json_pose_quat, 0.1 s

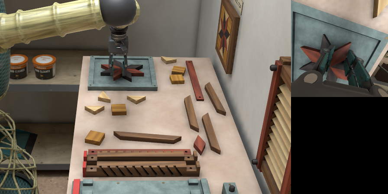R 620 117 49, 0 0 -100, -100 9 0, 38. Base. Camera 407 -1704 1005, 16 85 -51, 99 -16 4
{"arm": {"position": [0.620, 0.117, 0.049], "rotation": [0.000, 0.673, -0.740, -0.002], "gripper": 0.038}, "base": [0.000, 0.000, 0.000]}

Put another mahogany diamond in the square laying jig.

{"arm": {"rotation": [-0.002, 0.671, -0.741, -0.003], "gripper": 0.034}}
